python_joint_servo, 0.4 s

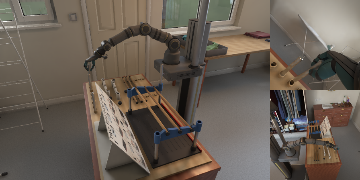R joints 12 56 17 58 -22 19 8, 735 -9 175, 21 0 -98, 98 2 21, 9, tips 13 31 103, 19 54 103, 3 52 101. Torso joints 587. Base. Camera 749 1230 704, -24 -82 -51, -96 29 -2
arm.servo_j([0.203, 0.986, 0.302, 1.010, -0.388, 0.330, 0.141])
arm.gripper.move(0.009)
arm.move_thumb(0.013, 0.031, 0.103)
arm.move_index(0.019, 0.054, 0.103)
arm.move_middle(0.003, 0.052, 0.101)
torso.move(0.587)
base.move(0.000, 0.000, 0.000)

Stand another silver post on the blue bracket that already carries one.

arm.servo_j([0.194, 0.722, 0.276, 1.335, -0.377, 0.265, 0.207])
arm.gripper.move(0.000)
arm.move_thumb(0.014, 0.039, 0.101)
arm.move_index(0.018, 0.050, 0.102)
arm.move_middle(0.003, 0.049, 0.100)
